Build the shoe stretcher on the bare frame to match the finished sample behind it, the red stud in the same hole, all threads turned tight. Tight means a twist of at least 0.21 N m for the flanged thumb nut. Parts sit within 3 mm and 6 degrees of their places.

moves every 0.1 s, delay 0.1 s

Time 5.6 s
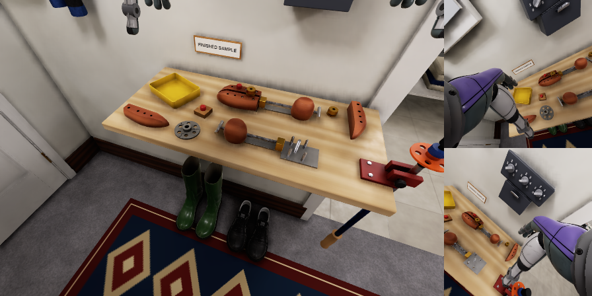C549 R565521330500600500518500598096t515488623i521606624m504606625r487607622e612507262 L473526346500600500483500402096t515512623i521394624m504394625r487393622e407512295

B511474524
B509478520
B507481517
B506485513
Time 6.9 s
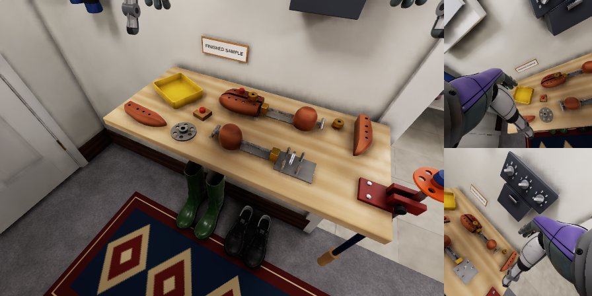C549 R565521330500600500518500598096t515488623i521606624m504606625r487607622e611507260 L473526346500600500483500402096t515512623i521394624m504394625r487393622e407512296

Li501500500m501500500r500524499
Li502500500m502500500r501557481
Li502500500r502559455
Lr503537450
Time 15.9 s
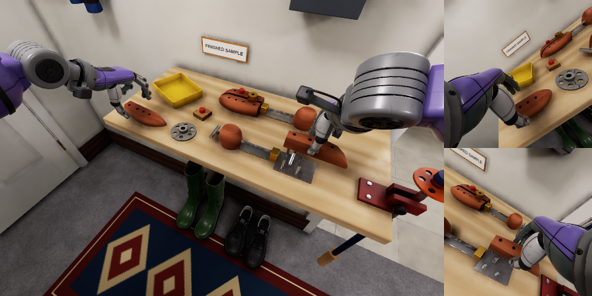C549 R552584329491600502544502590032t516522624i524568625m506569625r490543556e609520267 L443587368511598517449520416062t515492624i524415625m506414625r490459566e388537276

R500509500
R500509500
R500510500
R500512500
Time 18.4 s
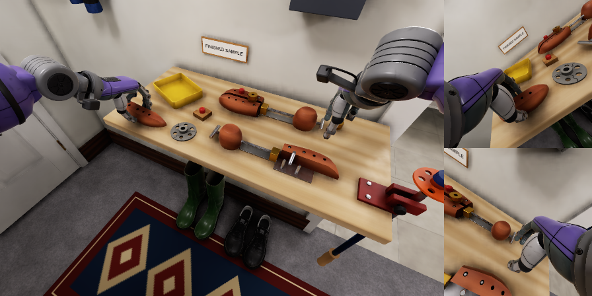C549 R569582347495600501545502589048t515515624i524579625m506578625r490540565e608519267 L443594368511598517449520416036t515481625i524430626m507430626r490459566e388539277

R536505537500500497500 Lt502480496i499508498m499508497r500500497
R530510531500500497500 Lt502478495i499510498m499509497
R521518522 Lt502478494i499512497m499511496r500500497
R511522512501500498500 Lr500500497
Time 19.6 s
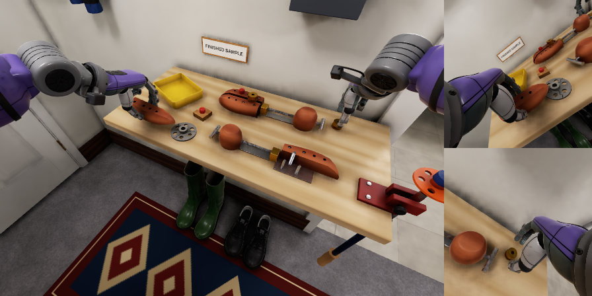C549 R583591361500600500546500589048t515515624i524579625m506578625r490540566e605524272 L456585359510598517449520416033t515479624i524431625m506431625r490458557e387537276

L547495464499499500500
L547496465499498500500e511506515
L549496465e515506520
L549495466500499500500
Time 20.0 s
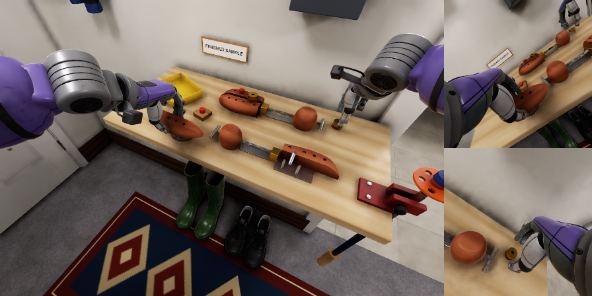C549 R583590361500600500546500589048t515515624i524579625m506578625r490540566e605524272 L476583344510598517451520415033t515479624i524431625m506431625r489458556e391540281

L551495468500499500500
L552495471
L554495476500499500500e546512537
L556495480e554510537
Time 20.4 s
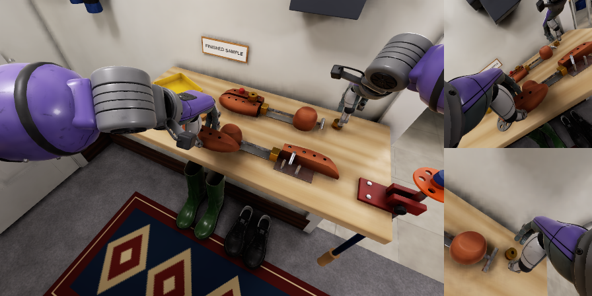C549 R583590361500600500546500589048t515515624i524579625m506578625r490540566e605524272 L498581332509598518453520414033t515479624i524431625m506431625r489458556e406545295

L557495483499499500500e559508534
L558496484499499500500e563506529
L557496485500499500500e564504523
L556495485501499500500e564501517
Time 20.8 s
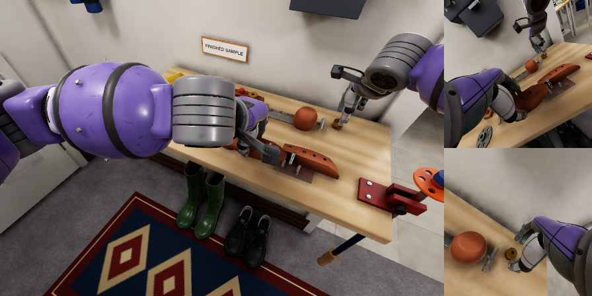C549 R583590361500600500546500589048t515515624i524579625m506578625r490540566e605524272 L522579325509598517454520413033t515479624i524431625m506431625r489458556e432548308

L555496485500499500500
L551497487
L540504489
L526509492501499500500
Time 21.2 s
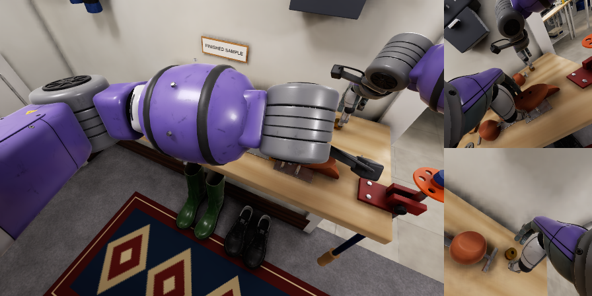C549 R583590361500600500546500589048t515515624i524579625m506578625r490540566e604524272 L543578319509598517455519413033t515479624i524431625m506431625r489458556e456549311

L513508496
L504504499500500499500
hold
hold
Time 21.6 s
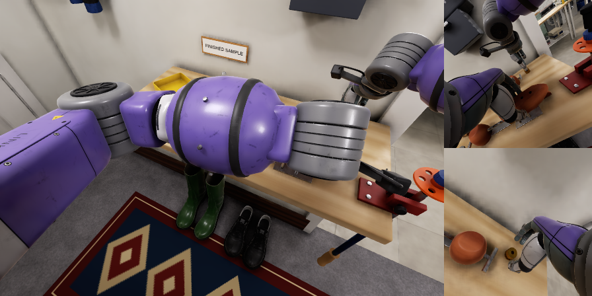C549 R583590361500600500546500589048t515515624i524579625m506578625r490540566e605524272 L547581318509598518456520412033t515479624i524431625m506431625r489458556e459550310

hold
L501501501499501501500
L501502501498501501500
L500504501
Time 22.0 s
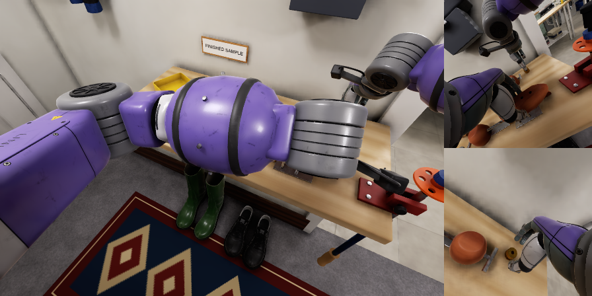C549 R583590361500600500546500589048t515515624i524579625m506578625r490540566e605524272 L547581319508598516455518413033t515479624i524431625m506431625r489458556e459550310

L500506500
L500508500e499501500
L500510500e498500500
L500510500e499503499
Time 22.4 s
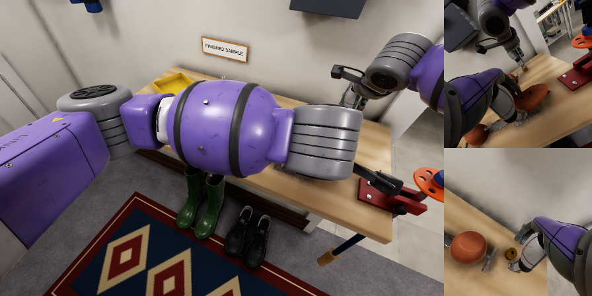C549 R583590361500600500546500589048t515515624i524579625m506578625r490540566e605524272 L547585319508598516455518413033t515479624i524431625m506431625r489458556e459551310

L500509500
L500510500
L500511500
L500509500
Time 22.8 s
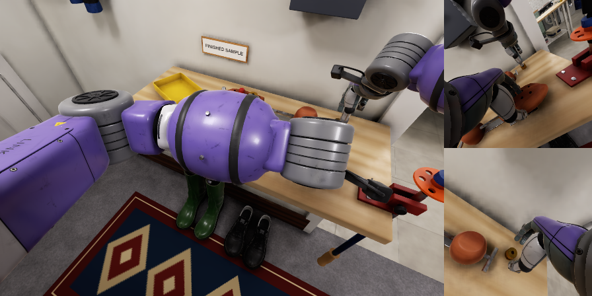C549 R583590361500600500546500589048t515515624i524579625m506578625r490540566e605524272 L547589319508598516455518413033t515479624i524431625m506431625r489458556e458554309

L500506500
hold
hold
R500504500t500503500i500497500m500497500 Lt502483496i499508498m500507498
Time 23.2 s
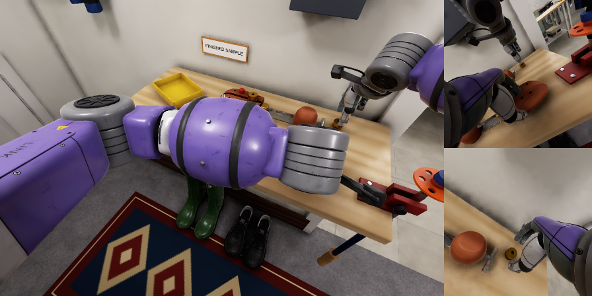C549 R583590361500600500546500589048t515515624i524579625m506578625r490540566e605524272 L547590319508598516455518413033t515479624i524431625m506431625r489458556e458555309

R500508500t500505500i500495500m500495500 L500500500t501494499i500503499m500503499
R500511500i500495500m500495500 L500499500t500501500i500499500m500499500
R500511500t500504500i500495500m500495500 L500496500t500501500i500499500
R500509500t500504500i500495500m500495500 L498488502499501500500t500502500i500498500m500498500
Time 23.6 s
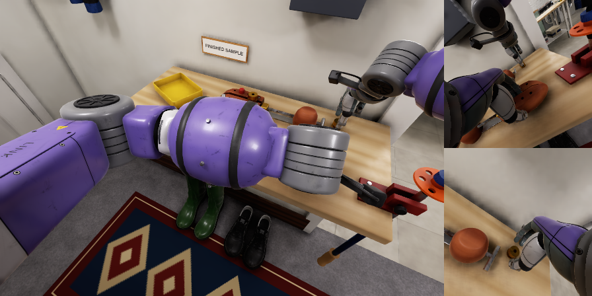C549 R583594361500600500546500589038t515520624i524573625m506573625r490540566e604526273 L547590319508598516455518413036t515481624i524430625m506430625r489458556e458554309

R500507500i500495500m500495500 L494480505498502498500t500502500i500497500m500497500
Rt500504500i500495500m500495500 L481480513494505494500t500505500i500493500m500493500r500501501
Rt500504500i500495500m500495500 L468485522489510491500t500510500i500489500m500488500r500501505e441493499
R499500500t500504500i500495500m500495500 L458490529486513489500t500514500i500485500m500485500e427494492
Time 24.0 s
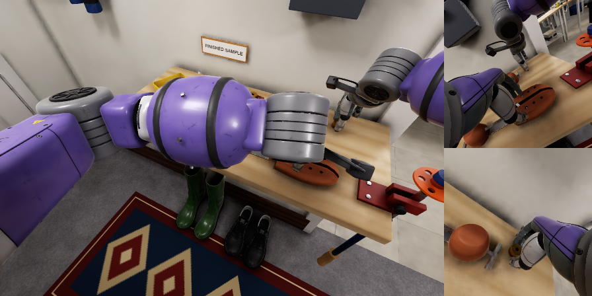C549 R583596361500600500546500589027t515524624i524567625m506566625r490540566e604527273 L540582324516598506449514415048t515486624i524423625m506423625r489459558e444551309

Rt500504500i500495500m500495500 L455494532484514488500t500515500i500484500m500484500r501501506e429495485
Rt500504500i499494500m500495500 L453496533483515487500t500509500r501501505e439494481
Rt500504500i499494500m500494500 L454496534482515488500e454495482
Rt500504499i499498499m500498499 L455497534483515489500r500500502
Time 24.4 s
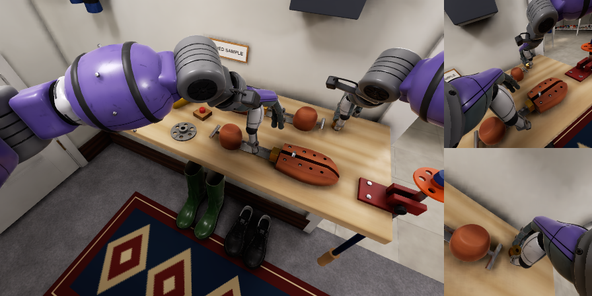C549 R583596361500600501546500589020t515527625i524562626m506561626r490540566e604527273 L521580336531593478433504426078t515500624i524407625m506407625r490460565e420549303

Rt501513497i499495498m500496497r500500498 L460501531484514490500
Rt502521494i499492497m500493496r500500497 L470507523488511492500
Rt502522493i499490497m500491496 L481512514492508495500
R500498500t502522493i498488496m500489496r500500497 L491510507496504498500
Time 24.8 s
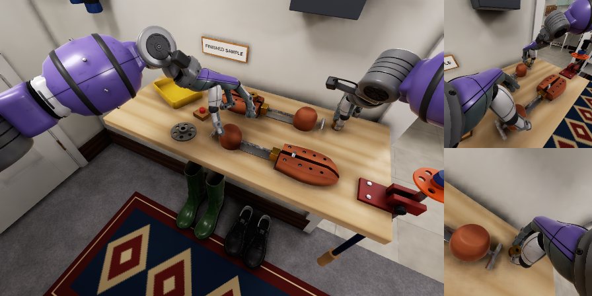C549 R583596361500600500546500589017t515529624i524562626m506561625r490540563e604527273 L508582345536583457422501437078t515500624i524407625m506407625r490460566e418552301

R500495500r500500497 L497506502
R498487498500499500500
R494480495500495500500r500500497 L500501500500500500500
R484479487500487500500 L500500500
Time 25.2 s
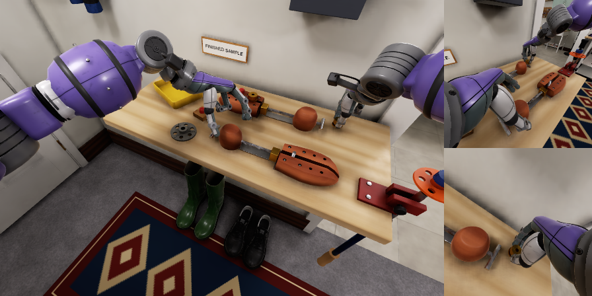C549 R582591360500600500543500590017t515529624i524561626m507561625r490540560e605525272 L507584346536582455421500438078t515500624i524407625m506407625r490460566e419553301

R475483479499480500500e512487485
R468487474499475500500r500501498
R465489472500472500500
R464491471500471501500
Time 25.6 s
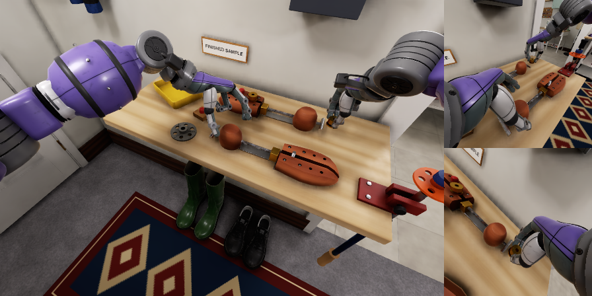C549 R569585350501600500510499599017t515529624i524561626m507561625r490541557e610521265 L507584346536582455421500438078t515500624i524407625m506407625r490460566e419553301

R464492470499470501500r500501499
R464491470499471500500
R464491471500471500500
R465493472500472501500r500501499e502494495 Le500501500
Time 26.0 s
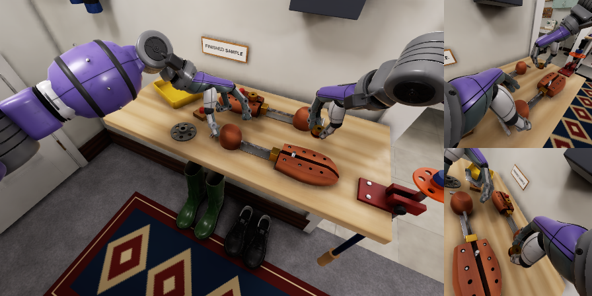C549 R554582337501600501468500595017t515529624i524561626m507561625r490542556e614520261 L507584346536582455421500438078t515500624i524407625m506407625r490460566e419553301

R469495474499474501500
R475501479499479501500
R482507486499486501500
R490508493500493500500
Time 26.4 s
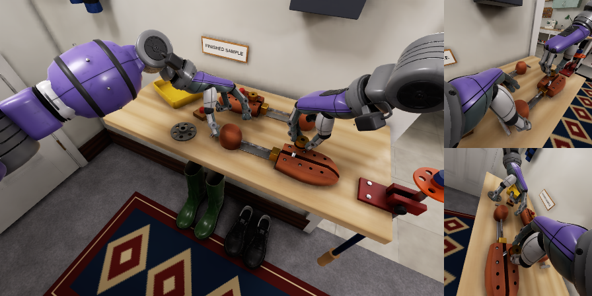C549 R543582328500600500441500581017t515529624i524561626m507561625r490543555e614519260 L507583345536582455421500438078t515500624i524407625m506407625r490460566e419553301

R497504498500497500500
hold
hold
R500500500
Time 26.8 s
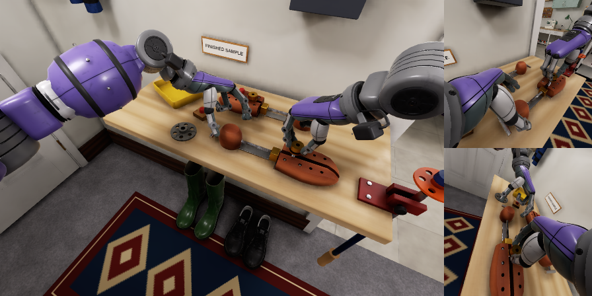C549 R543583327500600500439500579017t515529624i524561626m507561625r490543555e613519261 L507583345536582455421500438078t515500624i524407625m506407625r490460566e419553301

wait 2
R500500500500500501500
R501501501500500502500
R501503501
R500504500
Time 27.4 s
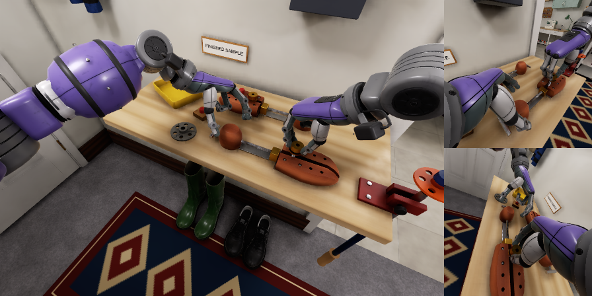C549 R543583328498600500439499579017t515529624i524561626m507561625r490543555e614520260 L507583345536582455421500438078t515500624i524407625m506407625r490460566e419553301

R500505500
R500505500
R500506500
R500505500
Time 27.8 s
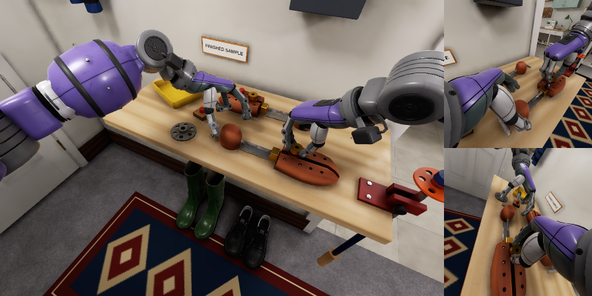C549 R543586328498600500439499579017t515529624i524561626m507561625r490543555e614521261 L507583345536582455421500438078t515500624i524407625m506407625r490460566e419553301

R500503500
R500501500
hold
hold
R500501500500509500500 L500503500t500495500i500505500m500505500
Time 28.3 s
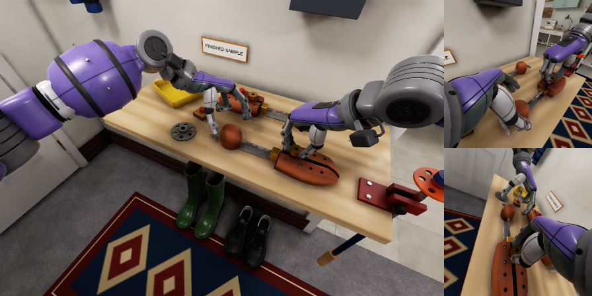C549 R543586328498600500439499579017t515529624i524561626m507560625r490543555e614521261 L507583345536582455421500438078t515500624i524407625m506407625r490460566e419553301

R500501500500520500500t503521493i498489496 L499506499
R500501499500531499500 L499510499t500495500i500505500m500505500
R500501499500540499500 L499513500t500495500i500505500m500505500
R500501500500547500500e484503522 L500516500t500495500i500505500m500505500
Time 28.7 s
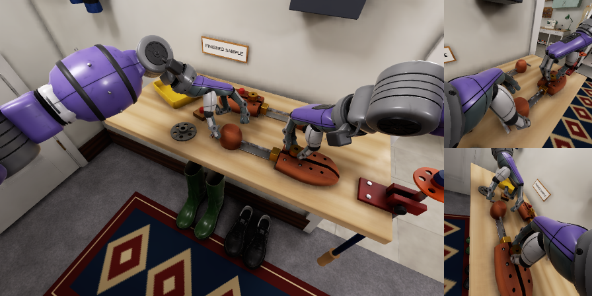C549 R543586327499600501475499597017t515529624i524561625m507561625r490543555e612523263 L507587345536582455421500438066t515494624i524413625m506413625r490460566e419555300

R500501500500551500500 L500516500t500495500i500505500m500505500
R500501500500552500500 L500513500t500495500i500505500m500505500
R500501500500552499500e464501536 L500508500t500495500i500505500m500505500
R500501500500553499500 L500504500i500505500m500505500
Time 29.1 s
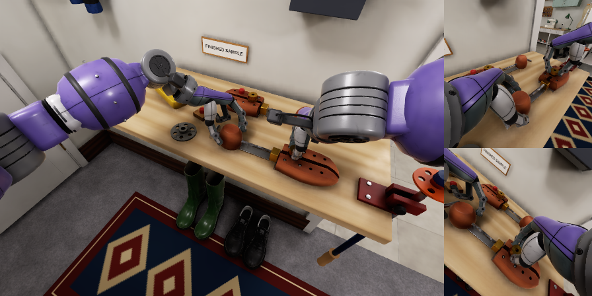C549 R543587328499600501548499588017t515529624i524561625m507560625r490543555e600524276 L507593345536582455421500438053t515488624i524420625m506419625r490460566e419557299

R500501499500552499500i499490497m498490496e457496532 L500502500t500496500i500505500m500502500
R499501499499553499500e454480528 L500502500t499501500i499500500m500499500e499497501
R499501499499552499500e453469523 L500502500t500493500i499502500m500503500
R500501499499552499500e453467517 L499503500t500486498i499506499m500508498r500500497e500497501
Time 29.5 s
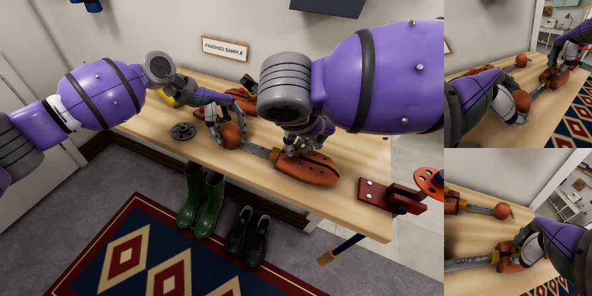C549 R543587327500600502595499531016t515529624i525561626m505560625r490543555e583517288 L507593345536582455421500438052t515487624i524421625m506420625r490460566e419556299

R500501500499553499500m501492496e459480513 L500505500t501479497i499510499m500511498e500503500
R500500500499553499500 Li499510499r500500497
R500501500500552499500 Lt500480497i499512499m499512498r500500497
R500501500500552500500
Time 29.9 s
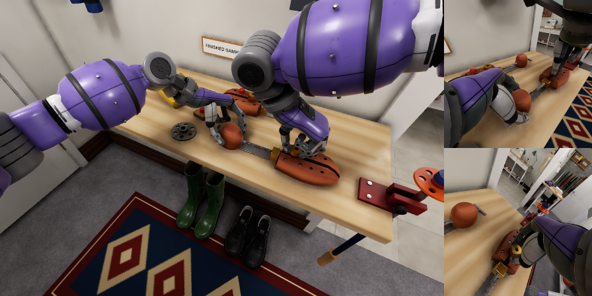C549 R543586327502600500590498456016t515529624i525561626m506560625r490543555e570515292 L507593345536582455421501438049t516485624i524422625m507421625r490459562e419556300

R500501500500551500500 Lt500479496i499511498r500500497
R500501501499552500500e498512501
R500501501499551500500 Li499510498r500499497
R500501500500552500500
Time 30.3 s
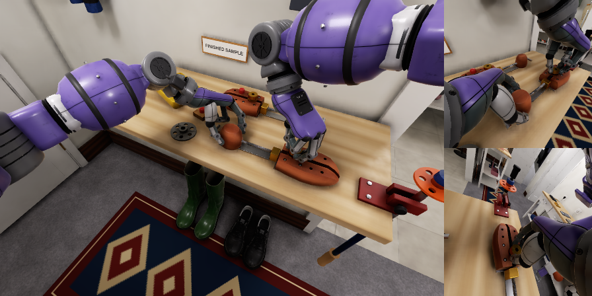C549 R542586327502600498536498407016t515529624i525561626m506560625r490543555e569520293 L507593345536582455421501438048t516485624i524423625m506422625r490459559e419556300

R501501500500549500500
R501501500500533500500 Lm500510498r500499498
R501501500500513500500
hold
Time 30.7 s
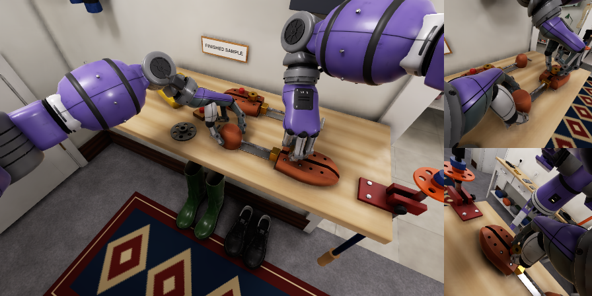C549 R542586327502600498488498401016t515529624i525561626m506560625r490543555e574523292 L507593345536582455421501438048t516485624i525423625m507421625r490458556e419556300

hold
R501501500500490501500t502511497i498494498m499495498
R501501499500478501500t500501500i500499500m500499500
R500501499501464500500t500499500i500501500m500501500
